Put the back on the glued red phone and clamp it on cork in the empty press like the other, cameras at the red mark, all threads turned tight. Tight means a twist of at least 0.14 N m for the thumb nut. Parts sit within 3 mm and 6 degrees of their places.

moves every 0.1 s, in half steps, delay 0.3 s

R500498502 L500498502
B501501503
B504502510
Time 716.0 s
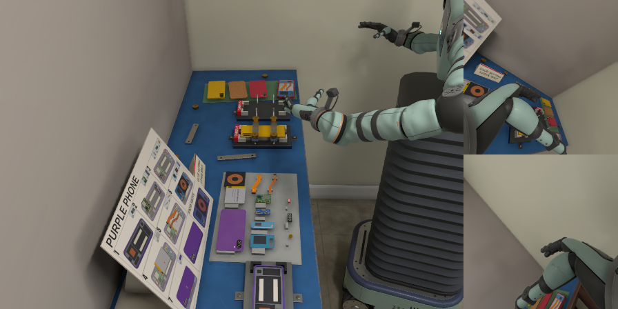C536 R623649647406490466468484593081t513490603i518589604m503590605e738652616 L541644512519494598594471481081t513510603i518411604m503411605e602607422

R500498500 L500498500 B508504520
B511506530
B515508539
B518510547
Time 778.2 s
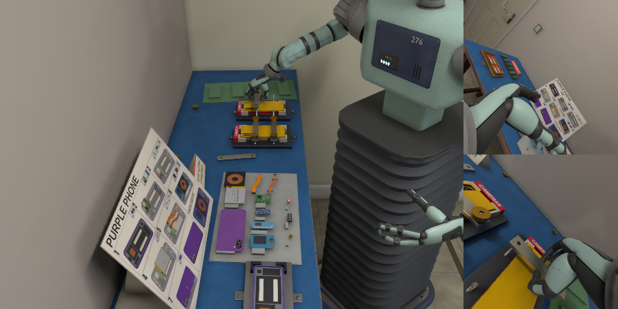C536 R512703613499600500400499508009t515525591i515555591m506537553e602631627 L570644394431494572570471565081t513510603i518411604m503411605e679607391

R498504502500498498500
R498512502500494498500
R498512500
R498512500
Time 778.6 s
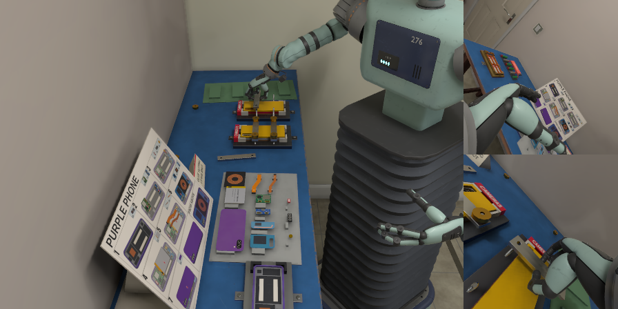C536 R512703613500600499400500507009t515525591i515555591m506537553e602631628 L570644394431494572570471565081t513510603i518411604m503411605e679607391

R500514500
R500512500
R500512500
R500512500
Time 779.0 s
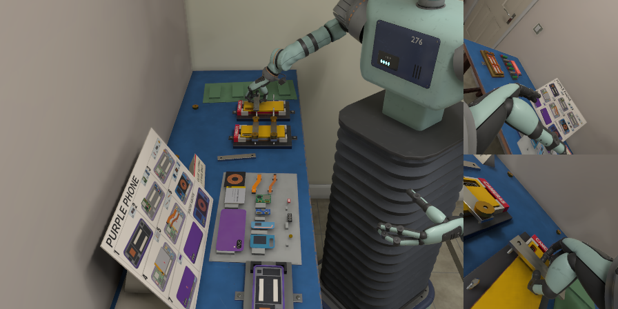C536 R512706613500600499400500505009t515525591i515555591m506537553e600631628 L570644394431494572570471565081t513510603i518411604m503411605e679607391

hold
hold
hold
Re516528480
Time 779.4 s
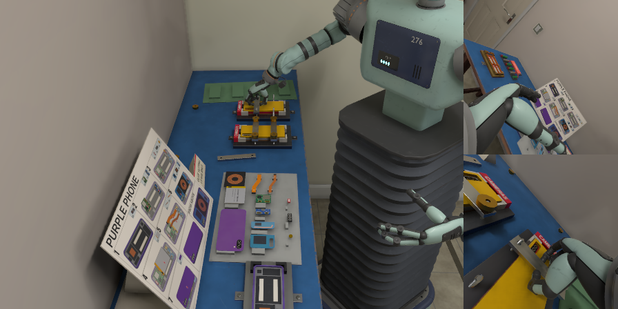C536 R512709613500600499400500505009t515525590i515555591m506537553e600634627 L570644394431494572570471565081t513510603i518411604m503411605e679607391

Re530560457
R498498500e531576439
Re525584425
Re517584416
Re506582410
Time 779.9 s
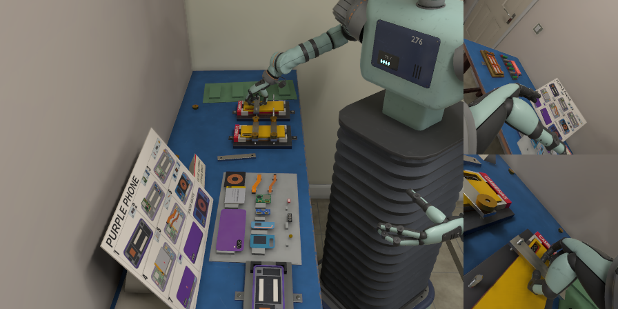C536 R512709614500600499400500505009t515525590i515555591m506537553e603640623 L570644394431494572570471565081t513510603i518411604m503411605e679607391

Re492576405
Re489554427
R500500500t499511495i502489495
hold
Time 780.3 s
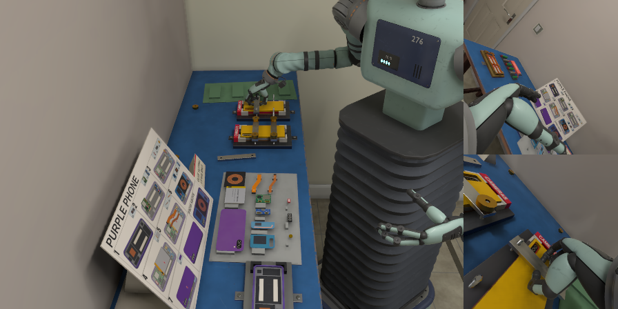C536 R512709613500600499400500505009t515525591i515555591m506537553e606658605 L570644394431494572570471565081t513510603i518411604m503411605e679607391

hold
hold
Rt500508496i502491496
Rt500503499i501497499e502494511
